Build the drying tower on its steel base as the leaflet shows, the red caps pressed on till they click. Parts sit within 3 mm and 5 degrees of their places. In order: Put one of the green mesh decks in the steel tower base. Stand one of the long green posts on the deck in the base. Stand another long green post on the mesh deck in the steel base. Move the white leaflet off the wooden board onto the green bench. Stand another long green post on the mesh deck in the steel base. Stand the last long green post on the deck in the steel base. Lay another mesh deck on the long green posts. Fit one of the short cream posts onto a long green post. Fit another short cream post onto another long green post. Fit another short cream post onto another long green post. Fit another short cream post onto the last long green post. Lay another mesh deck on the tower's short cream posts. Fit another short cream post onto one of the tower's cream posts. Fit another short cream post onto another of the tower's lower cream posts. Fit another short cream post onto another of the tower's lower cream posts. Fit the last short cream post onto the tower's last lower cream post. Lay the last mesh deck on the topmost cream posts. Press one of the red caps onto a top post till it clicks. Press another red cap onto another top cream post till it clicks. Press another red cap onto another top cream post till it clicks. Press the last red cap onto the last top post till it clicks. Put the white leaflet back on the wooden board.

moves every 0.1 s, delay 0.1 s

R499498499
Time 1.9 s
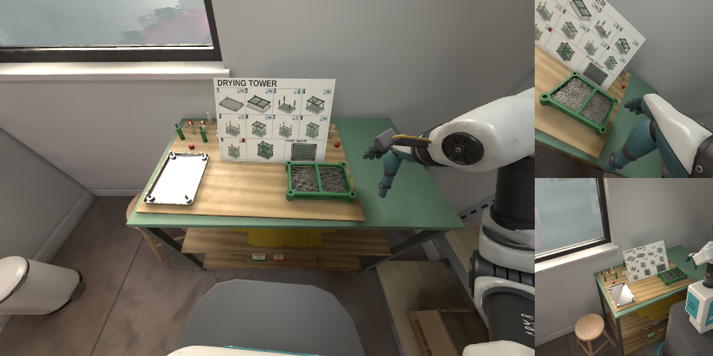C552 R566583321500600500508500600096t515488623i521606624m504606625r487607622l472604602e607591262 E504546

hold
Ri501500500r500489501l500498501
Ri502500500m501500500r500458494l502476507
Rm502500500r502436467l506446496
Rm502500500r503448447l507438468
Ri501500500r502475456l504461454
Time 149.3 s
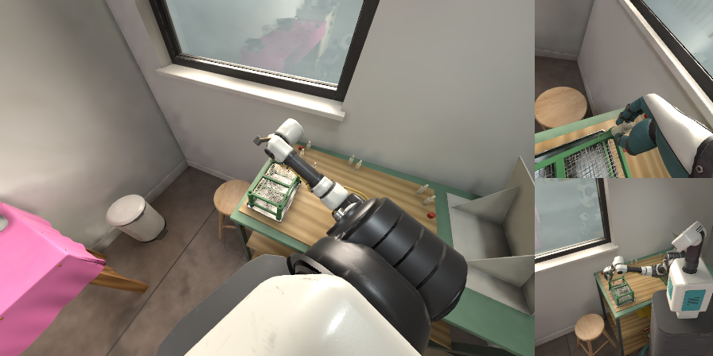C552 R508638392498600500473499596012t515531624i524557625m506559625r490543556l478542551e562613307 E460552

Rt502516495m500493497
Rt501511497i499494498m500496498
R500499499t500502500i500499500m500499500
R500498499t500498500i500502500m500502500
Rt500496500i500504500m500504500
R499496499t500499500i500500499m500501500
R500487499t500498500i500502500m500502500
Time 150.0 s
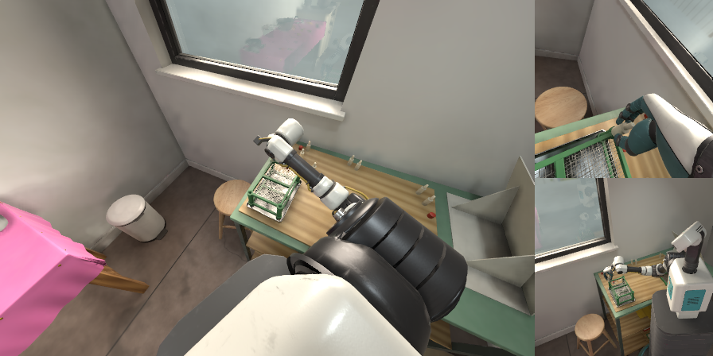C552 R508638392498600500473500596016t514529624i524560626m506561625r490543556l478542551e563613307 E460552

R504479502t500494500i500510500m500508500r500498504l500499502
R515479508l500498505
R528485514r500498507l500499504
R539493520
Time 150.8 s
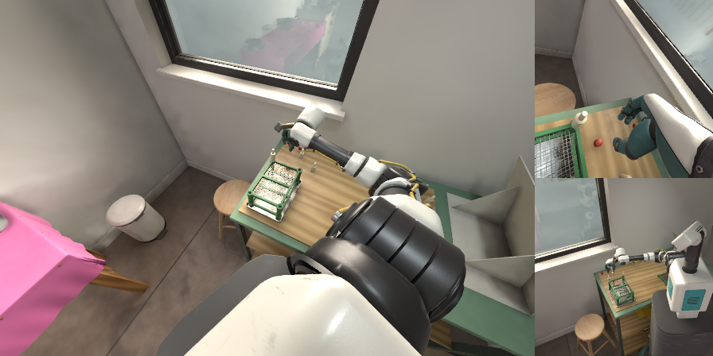C552 R527632402499600500473500596033t514523624i524570625m506570625r490541563l479540557e583590314 E460552

R535522531r500500502
R532526530501500499500
R527527526
R518526517l500499501
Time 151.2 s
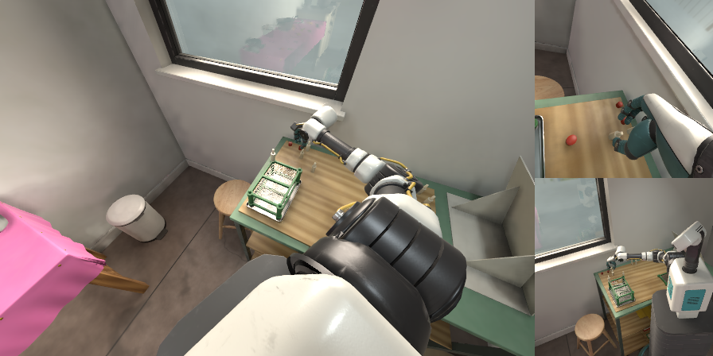C552 R542641415499600499473500596033t515523624i524570625m506570625r490541566l478540559e579592316 E460552

R509521508
R502511502
Rl501500500
hold
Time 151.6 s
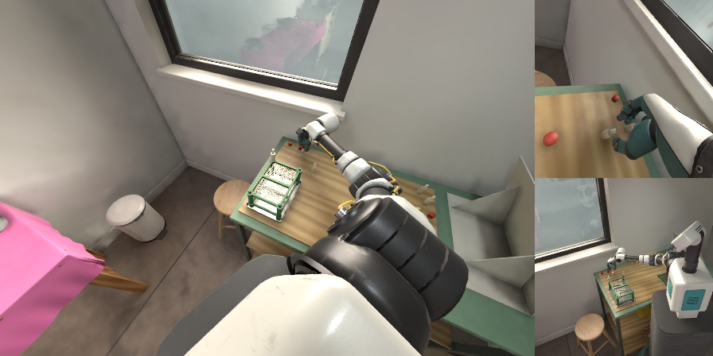C552 R548650420500600500473500596033t515523624i524570625m506570625r490541566l478539560e572597317 E460552

hold
R500511498
R500524498500499500500t500503500i500497500m500498500
R499530498t500504500i499497500m500499500
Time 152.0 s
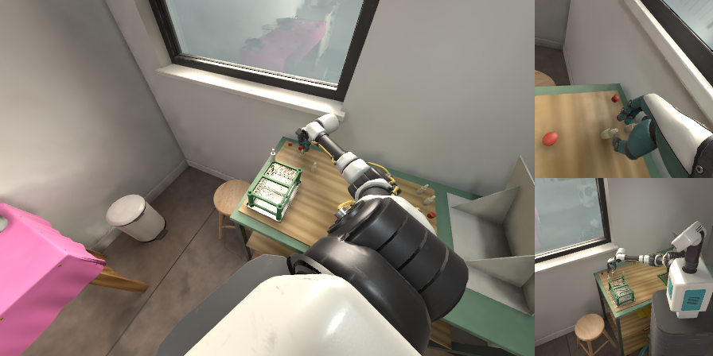C552 R548652420500600500473500596033t515523624i524570625m506570625r490541566l479539559e571598318 E460552

R499527499i500495500m500496500
R499518499t500504500i500494500m500496500
R499510498t500503500
Rt500503500i500494500m500496500
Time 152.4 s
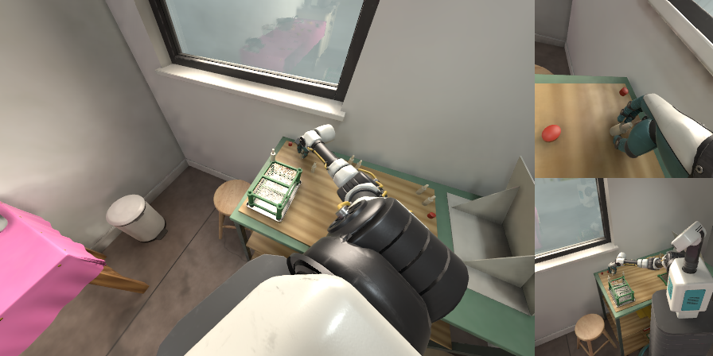C552 R548663420500600500472500596025t515527624i524565626m506567625r490541566l479539559e565602317 E460552

Rt500503501i500494500m500496501
Rt500503501i500494500m500496501
R500498499t500504500i500494500m500495500
Rt500501499i499499499m500494499
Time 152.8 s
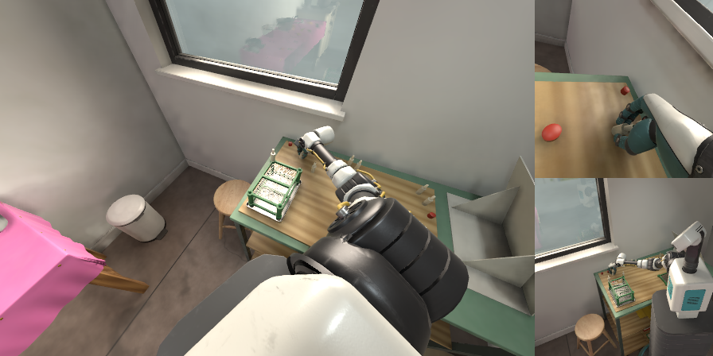C552 R548664420500600500472500596016t515530625i524559626m506562626r490541566l479539559e564603317 E460552

Rm500494499
Rt500506499i499495499m500499500
Rt501513497i499492499m500498499r500500498l500500499
Rt501517496i499491498m500497498r500500497l500500497
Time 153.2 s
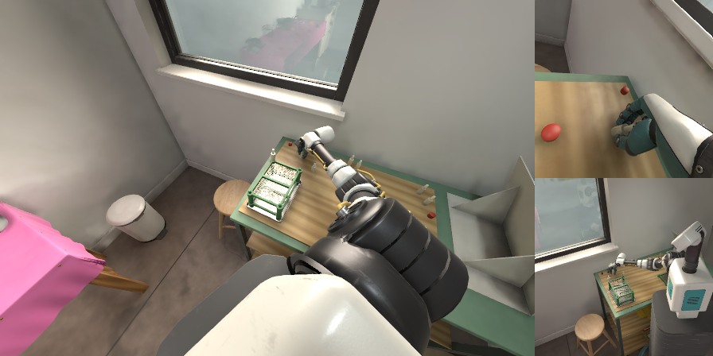C552 R548664420500600500472500596014t515529625i524558625m506558626r490541566l479539559e564603317 E460552

R499491498500502500500t501515496m500495497l501500497
R498479498500504500500i498491497m500494497r500500497
R495464497500508500500r500500497l501501498
R489453495500514500500l500500498
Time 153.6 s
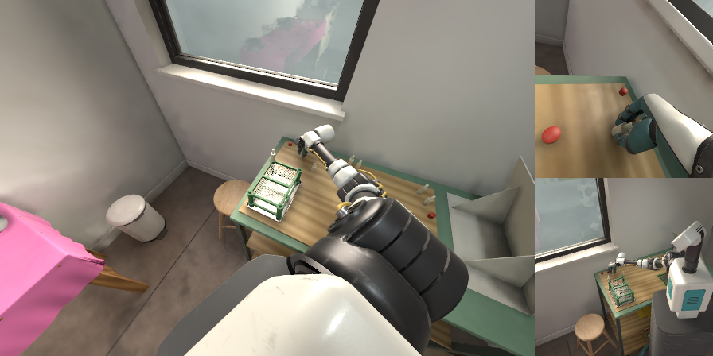C552 R548661420500600500475500597012t515531625i525557626m506559625r490540563l479539557e566602317 E460552

R481448490500519500500t502515495r500500497l500500498
R475450482500521500500t502517495i498490496m500493497l500500498
R474457471500521500500t503519494i497489496m500492496r500501497l500501498
R477464459499521500500l500501498
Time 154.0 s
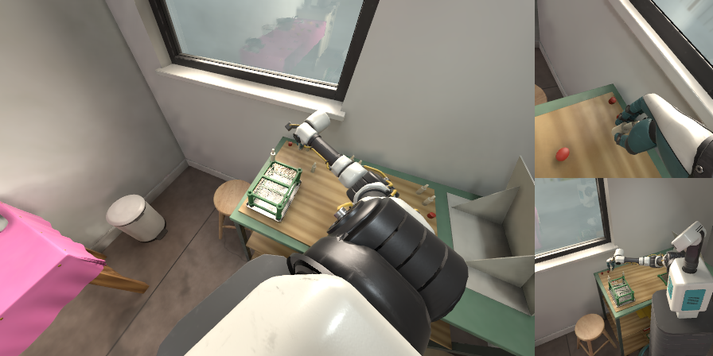C552 R541643416500600500498500600011t515532625i525557626m506559625r490540560l479539554e571600316 E460552

R484474450499520500500r500501498l500501498
R491482443499519500500r500501498
R499490440499519500500
R504496441499519500500
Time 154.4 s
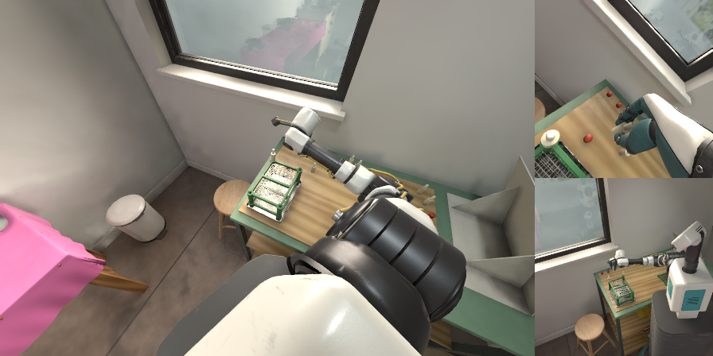C552 R534631398500600501526499597011t515532625i524557626m507559625r490541557l479541552e579598311 E460552

R506502449499516500500r499501499l500501499
R505506463498511499500
R503506478498507499500
R501504490
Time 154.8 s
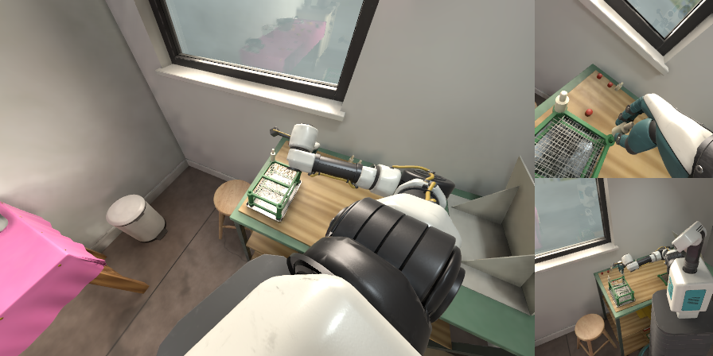C552 R536632378500600502546499589011t515532625i524557626m507559625r490542556l478542551e591586308 E460552

Rt502514496i498491497m499494498
Rr500501500
hold
R498499500t503514496
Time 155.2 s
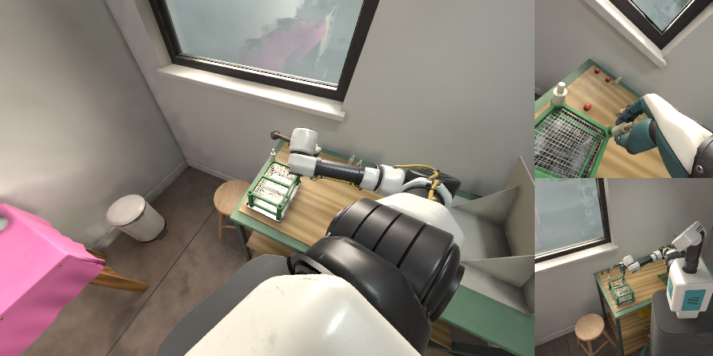C552 R537633376500600500549500587012t515532625i524557626m506559625r490543556l478542550e592585308 E460552

hold
hold
R498500501501500501500
R498501501502500502500
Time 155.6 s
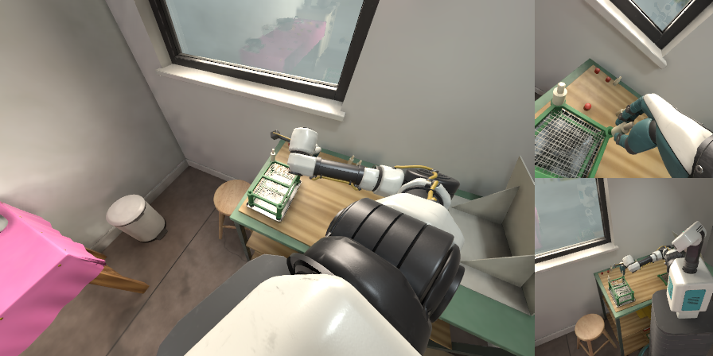C552 R537633376500600500549500587012t516531625i524557627m506559625r490543556l478542550e592585308 E460552

R498501501502500502500
R497502501502500501500e501501497
R497503500e496521490
R498505500e493527488
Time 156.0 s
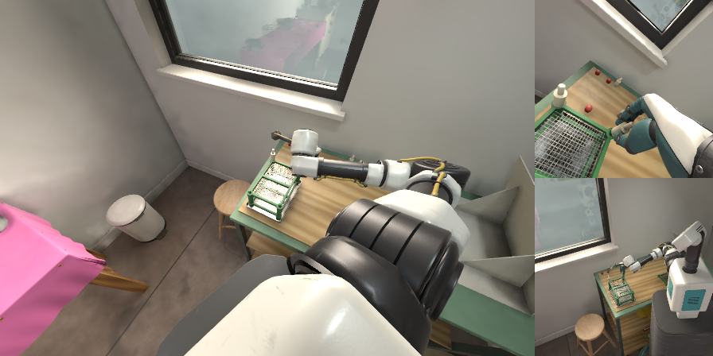C552 R537634376498600503549499587012t516531625i524557627m506559625r490543556l478542550e594580309 E460552

R498505500e494521489
R499506500e494517491
R498505499e495515492
R498505499e495513493
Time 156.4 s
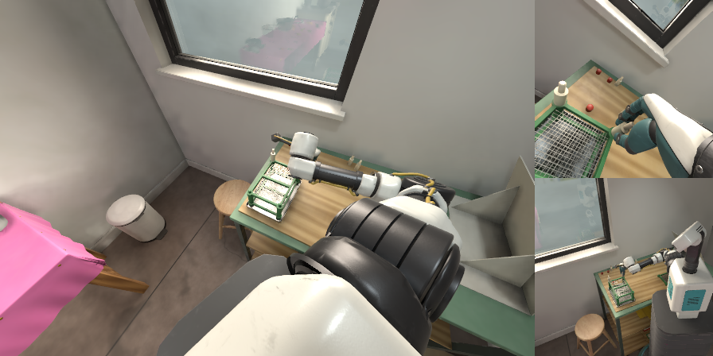C552 R537636376498600503549499587012t516531625i524557627m506559625r490543556l478542550e591590304 E460552

R498505499e495511494
R498503500t501514496e496507495
hold
R499501500t501515495i498490496m500494497
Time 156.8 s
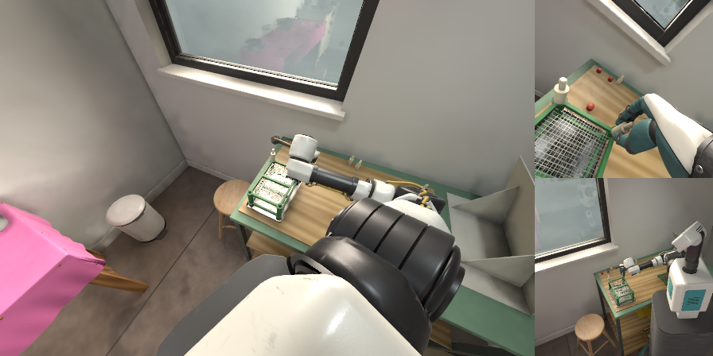C552 R536638376498600503549498587012t516532625i524557627m506559625r490543556l478542550e589595302 E460552

Rt501517495i498489496m500493497
Rt502519494m500492496
Rt501514496i498492497m500494498
R499500499t500505499i499497499m500498499
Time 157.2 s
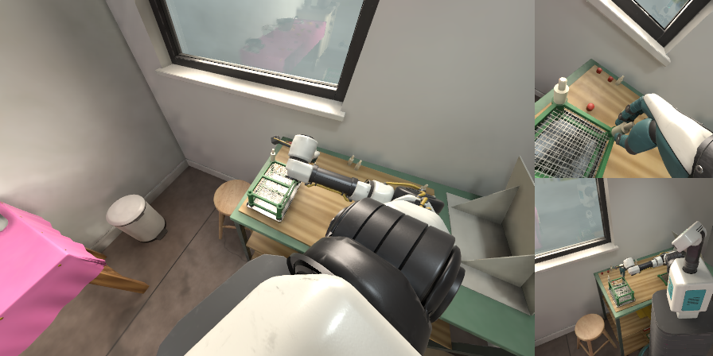C552 R537638377498600503549498587011t515532625i525557626m506559625r490543556l478542550e588596302 E460552

R499499499t500499500i500501500m500501500
Rt500497500i500503500m500503500
R499497500t500499500i499500500m499500500
R498490501t500498500i499502500m500502500
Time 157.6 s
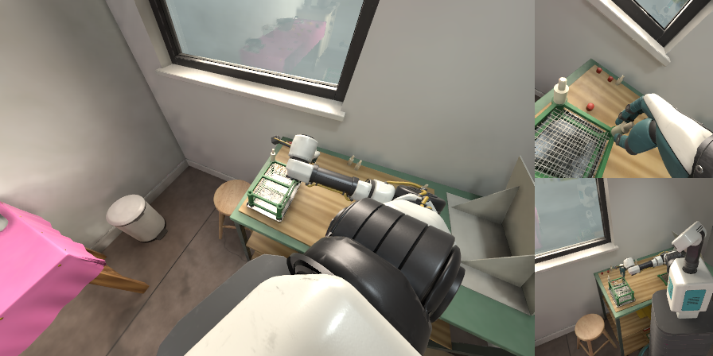C552 R537638376498600503549498587015t515530625i525559626m506560625r490543556l478542550e589595302 E460552

R496482502t500492500i499512500m500508500r500499502l500499501
R491480508501502502500t500491500i500513499m500510500r500498503l500499503
R485482514502505505500t500495500i500510499m500508500r500498507l501498506
R483490520503507506500i500503499r500500505l500499504
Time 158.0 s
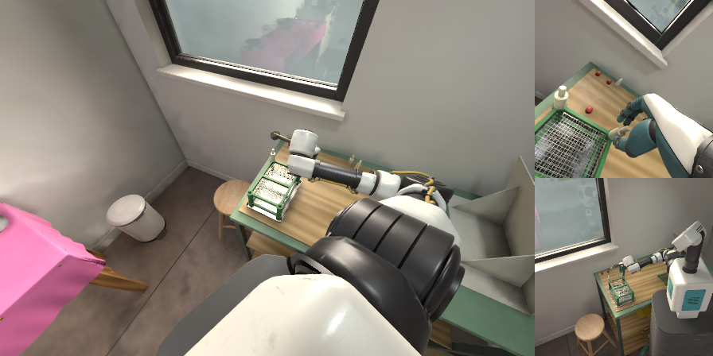C552 R536633378497600504550498587029t515523625i524568626m506567625r490542558l478541552e590590306 E460552

R484498526504507506500r500499503
R493509530504507506500t500501500r500500502l500500502
R508520533504507506500r500500502
R522526534505507506500r500500502
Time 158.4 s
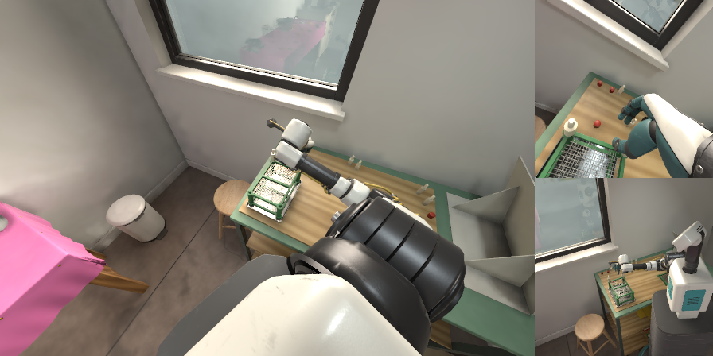C552 R530632388489599509558500582034t515522625i524571625m506571625r490541563l478540556e575606306 E460552

R530526535505507505500r500500502l501500502
R533521536504506504500
R533517538503505503500r500499501
R532514541503504503500r500499501l500499501
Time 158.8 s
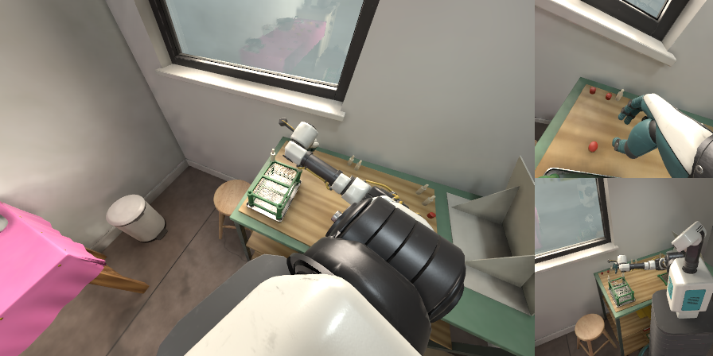C552 R540642403483597515565500576033t515523625i524571625m506571625r490541565l479540558e575604307 E460552

R530511544503503503500
R527508546503503502500
R524506547503503501500
R520505542
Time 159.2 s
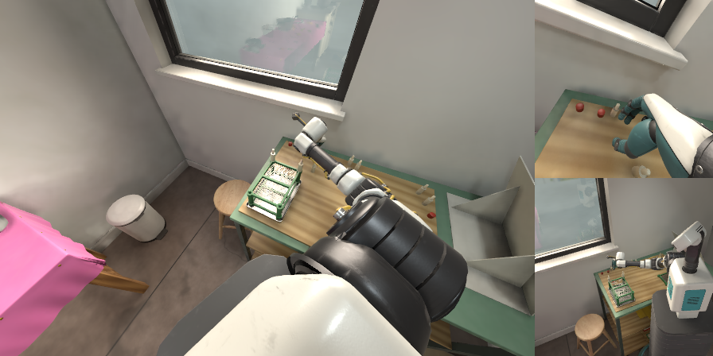C552 R552648420479596518568501573033t515523625i524571625m506571625r490540566l478539559e569603314 E460552

R514504531502501500500
R508503519
R504501508
hold
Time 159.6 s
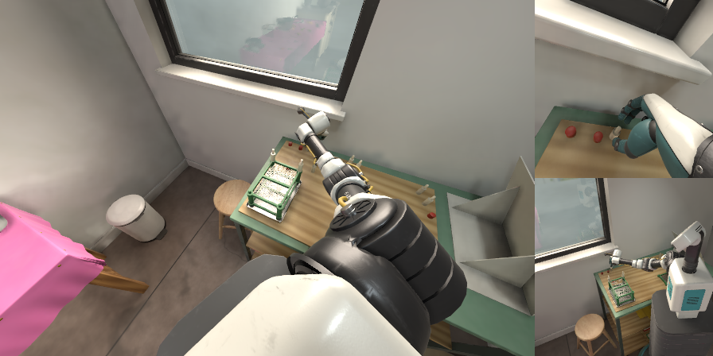C552 R558650434478596520569501572033t515523625i524571625m506571625r490540566l478539559e555601324 E460552

hold
hold
hold
hold
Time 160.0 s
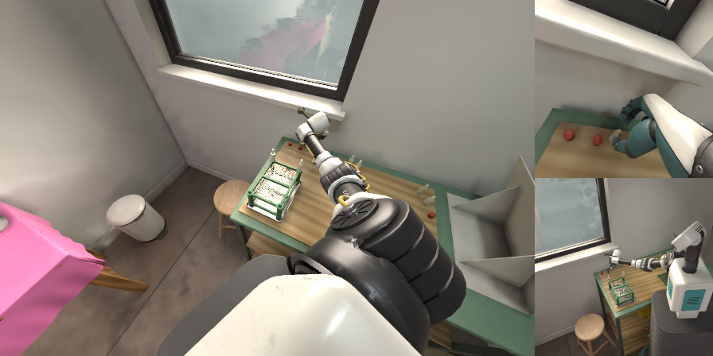C552 R559651435479596520570500572033t515523625i524571625m506571625r490540566l478539559e554600325 E460552

R500510498
R501522498t500502500
R500529498t500507499i500498500m500497499r500500499
R500526499500501500500t500506500i500496500m500495500r500501500
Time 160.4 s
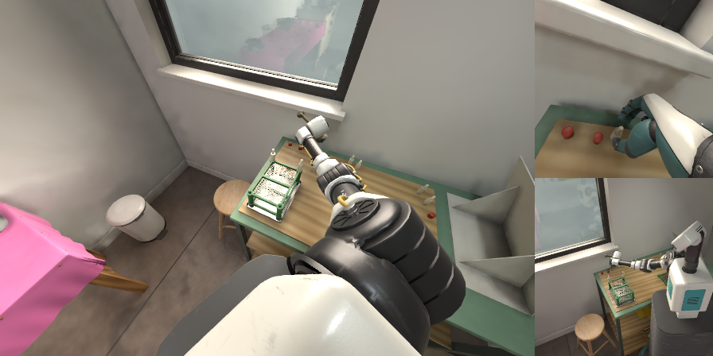C552 R559657435479596520570500572032t515523625i524571625m506571625r490540566l478539559e551601325 E460552

R499518498t500506500i500495500r500501500
R499508497t500504500i500495500m500496500r500500501
R500501497501500500500t500504500i500495500m500495500
Rt500505500i500495500m500495500
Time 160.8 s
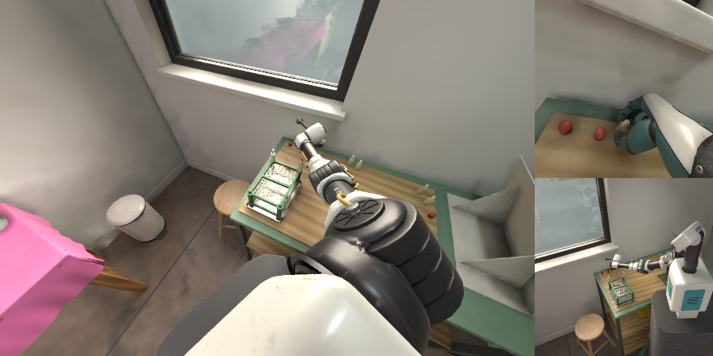C552 R559664434479596520570501571020t515530625i524565625m506565625r490541566l478539560e546600327 E460552

Ri500495500m500495500
Rt499500500i500495500m500499500
Rt500503499i500499500m500499499
Rt501510497i499498499m500496498r500500498l501501499
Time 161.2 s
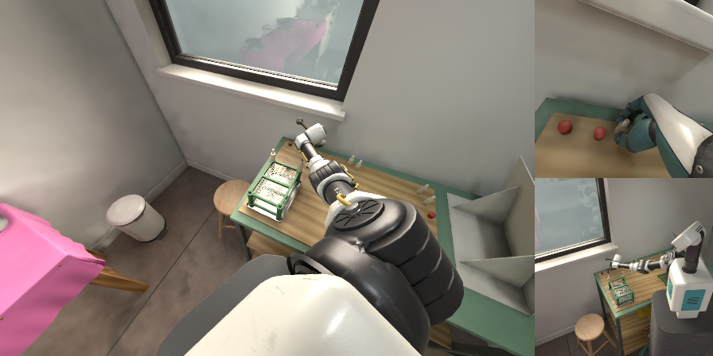C552 R559664435479595521570500571015t515531625i524560626m506562626r490540567l478539560e546601327 E460552

Rt502517495i499496498m500493497r500500497l501500497
Rt501514496i499495498m500494498
Ri499494498r500500497l501500497
Rm500493497r500500497l501501497
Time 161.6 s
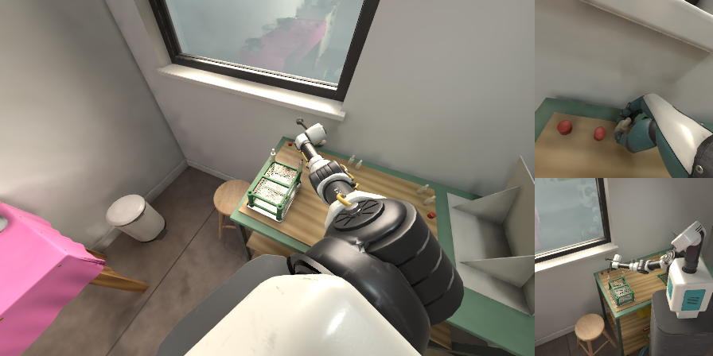C552 R559664435479595521570500571013t515534624i524561625m506562625r490540564l479539557e546601327 E460552

Rt501512496i499493498
Rr500500497l500500498
R500497497t502513496r500500497l500500498
Rl500500498
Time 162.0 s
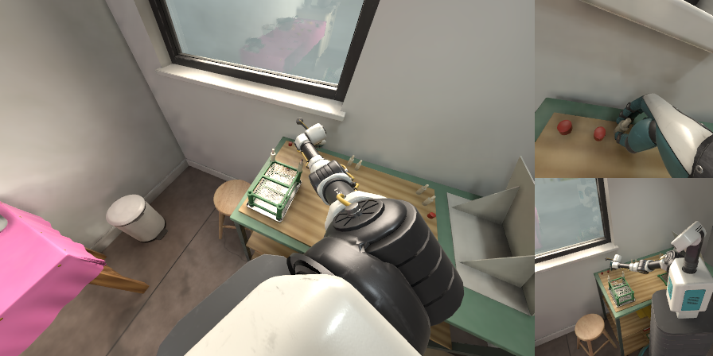C552 R559664435479595521570500571012t515534624i524561625m507562625r490540560l479540554e546601327 E460552

Rt502514495m499493497r500501497l500501498
R499497498
hold
R498490497m500492497r499501499l500501499
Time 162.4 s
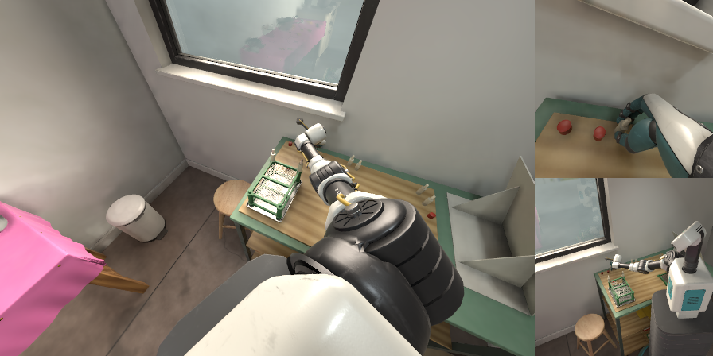C552 R559664434479595521570500571012t516534624i524561625m506562625r490541557l479540552e546601327 E460552

R495477496
R489468492500498500500
R479468485500496500500i498493498r500501499
R473470478500494500500t501516495i498492497m499491497
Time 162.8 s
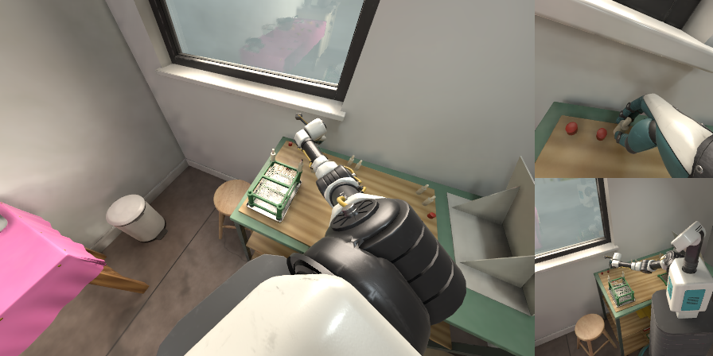C552 R556656433479595521569500572012t516534624i524561625m506562625r490542557l478541551e551603324 E460552

R467471470500492500500r500502499
R465472463499490500500
R464474457499489500500
R466475454499488500500
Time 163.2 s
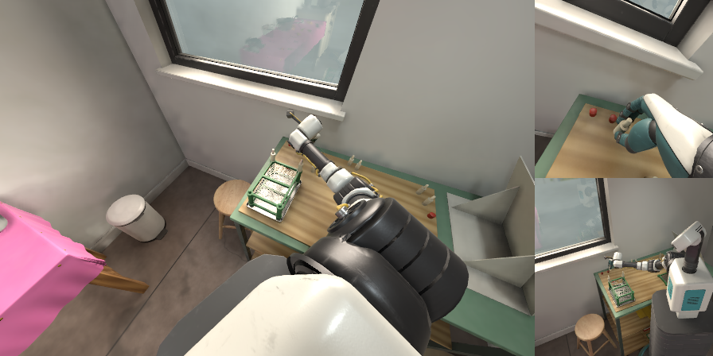C552 R543645421477596518561499580012t516534624i524560625m506561625r490543556l478541551e563606315 E460552

R467477453499487500500
R468478452499486500500
R468479452499485500500
R467479451498483500500
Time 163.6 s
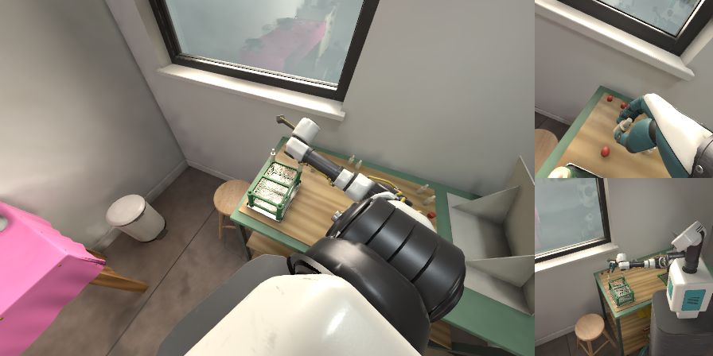C552 R530636402475596514546499589012t516534624i524560625m506561625r490543556l478541551e577602309 E460552

R467480452498482500500
R466482452499482499500
R465484452499481499500
R464485453499479499500
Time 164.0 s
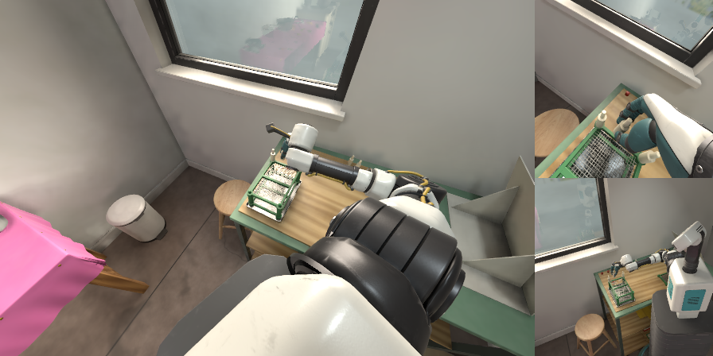C552 R517629382474596507523499597012t516534624i524560625m506561625r490543556l478541551e589591307 E460552

R464487456499479500500
R464490458499479500500
R464493462499479499500
R465496465500478499500
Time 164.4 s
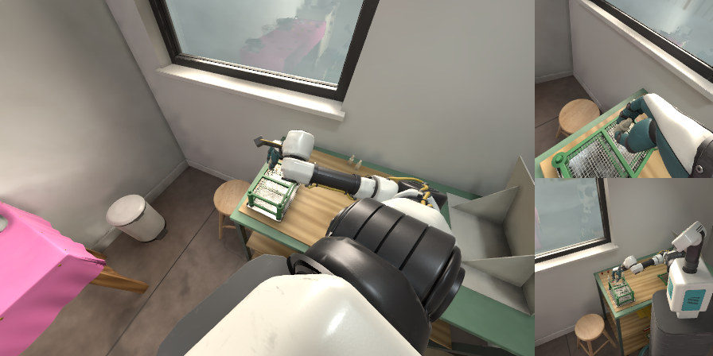C552 R504624365474597499495500600012t516534624i524560625m506561625r490543556l478541551e589593304 E460552

R465499468500478499500
R468503472500479499500
R472508477500479499500
R476512481500480499500
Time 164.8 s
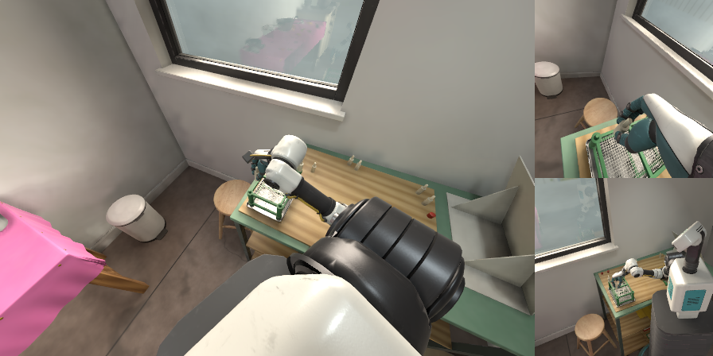C552 R491625352477597492466500594012t516534624i524560625m506561625r490543556l478541551e569618293 E460552

R482516487500485499500
R488518492500492500500
R494513496
hold
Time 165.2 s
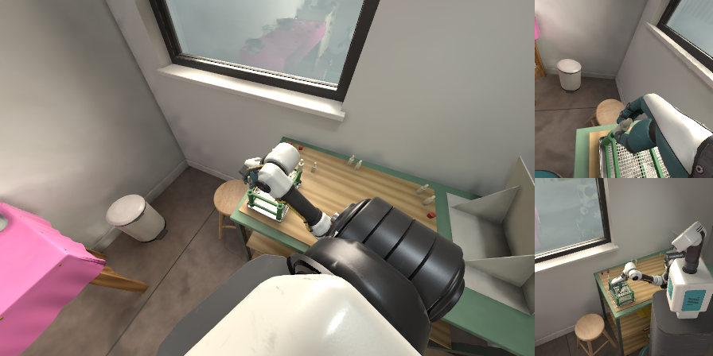C552 R485631348479597488450500586012t516534624i524560625m506561625r490543556l478541551e558625285 E460552

hold
hold
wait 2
R498500500
R498500501t500516494m500492496
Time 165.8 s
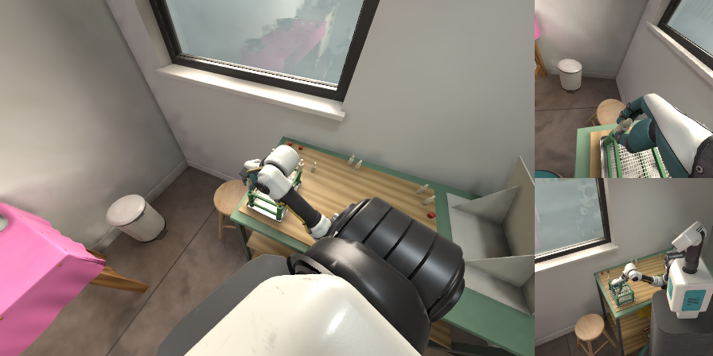C552 R485632348479597488450500586012t516534624i524560625m506561625r490543556l478541551e557626284 E460552

hold
R498499500
hold
hold
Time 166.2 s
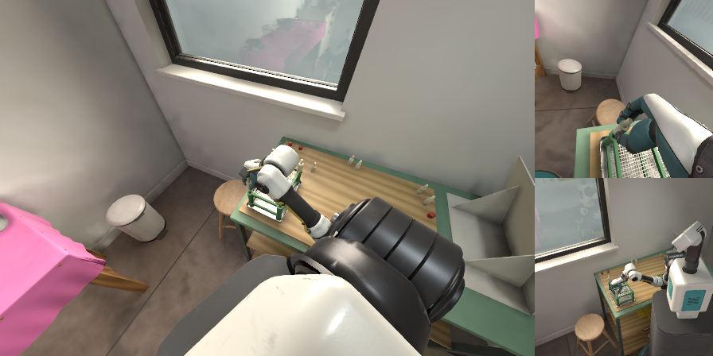C552 R485633348479597488450500586012t515534624i524560625m506561625r490543556l478541551e557626284 E460552

R499499499501499500500
R500500498502499500500
R500500497504500500500
R500501497504500500500
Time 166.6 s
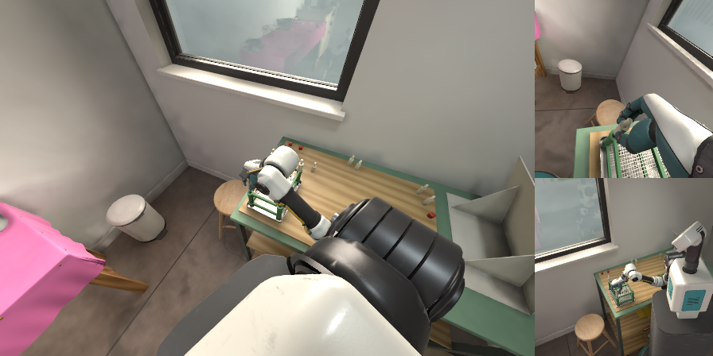C552 R485633348479597489449499586012t515534624i524560625m506561625r490543556l478541551e557626283 E460552

R499502497504500500500
R499503498
R499504498
R499505499
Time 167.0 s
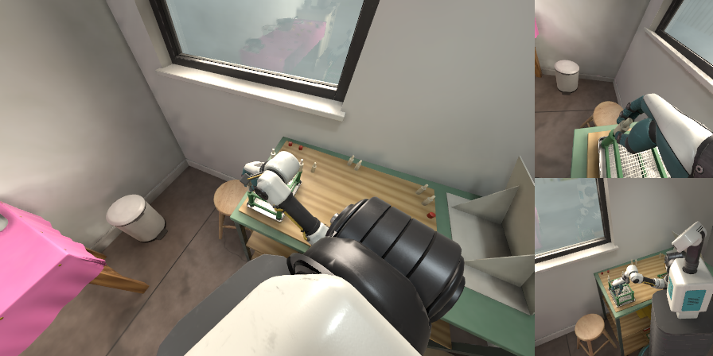C552 R485634347479598494449495586012t515534624i524560625m506561625r490543556l478541551e556627279 E460552

R498506499
R498505500
R499505499
R499505499
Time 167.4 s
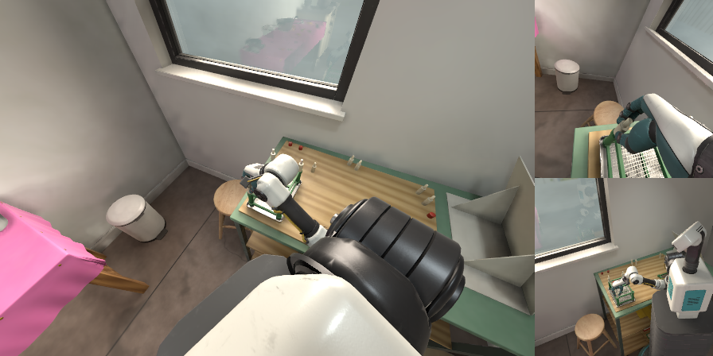C552 R485637347479598494449495586012t515534624i524560625m506561625r490543556l478541551e555628277 E460552

R499505499
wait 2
Rt501514496
R499500500t500507498i499496499m500496498
R499499500t500499500i500501500m500501500
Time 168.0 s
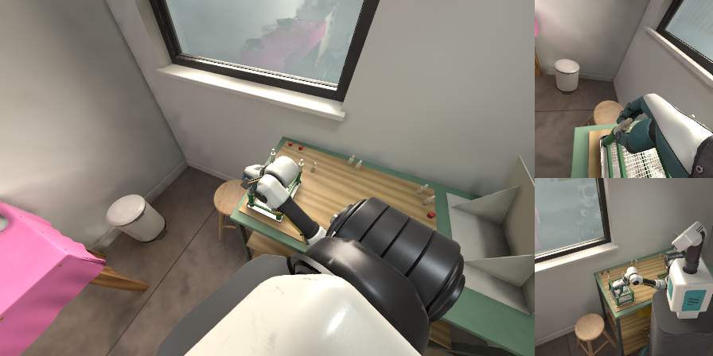C552 R485638347479598494449494586011t515535624i524560625m506561625r490543556l478541551e555628276 E460552

Rt500498500i500503500m500503500
R499497499t500500499i500501500m500501500
R499490499t500498500i500502500m500502500
R500481501500501500500t500494500i500505500m500505500
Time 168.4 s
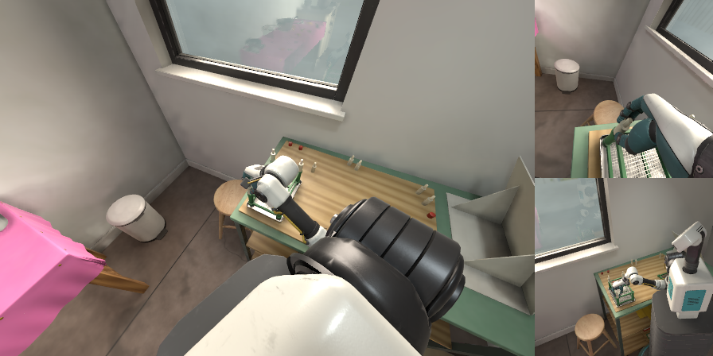C552 R485638347479598494449495586016t515532624i524563625m506564625r490543556l478541551e555628276 E460552

R507476508500504499500t500490500i500508500m500509500r500500503l501498503
R514476515499506498500t500492500i500506500m500506500r500499504l500498505
R521483522499509497500r500497507l500499504
R523492525499510496500m501500500r500499504l500499502
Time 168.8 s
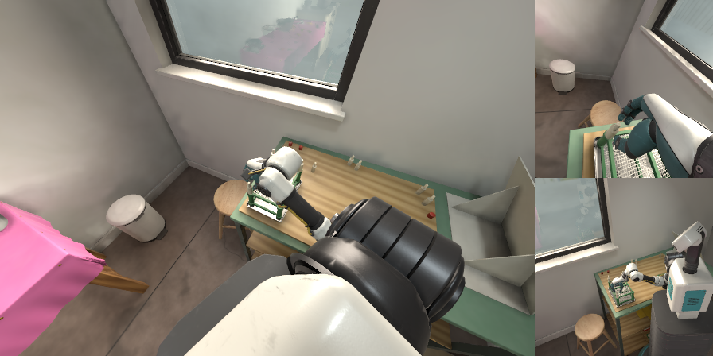C552 R488630350480598494453496588031t515524624i524570625m506571625r490543558l479540553e562624285 E460552

R521500521499509496500l500500502
R515502515499506497500r500500502
R507501507499504499500r500500502l501500502
Rr500500502l501500502
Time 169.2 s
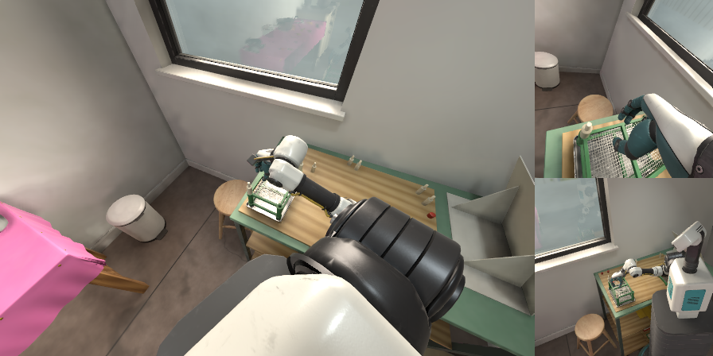C552 R497629359484599495464499593033t515523624i524570625m507571625r490542563l478539556e575612295 E460552

Rr500500502
Rl500500502
Rr500499501
B498499499
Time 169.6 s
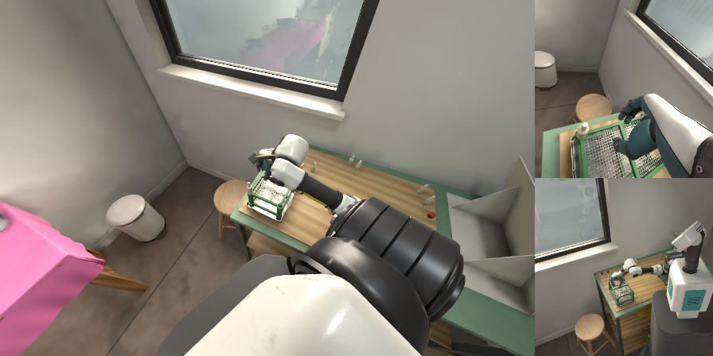C552 R498629359484599494465500594033t515523624i524570625m507571625r490541565l479539559e576611296 E460552

B491497496
B481493492
R502498497 B471489488
B462486484
